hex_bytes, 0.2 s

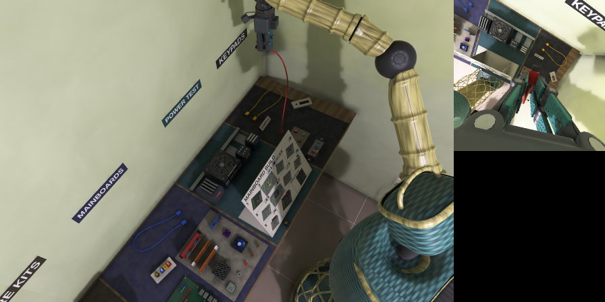R 53 858 1013, 1 100 0, 39 0 92, 16. Base. Camera 1513, -10 85 53, 99 11 0

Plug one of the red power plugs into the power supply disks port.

89C5978067EE7FE900FFF800800800
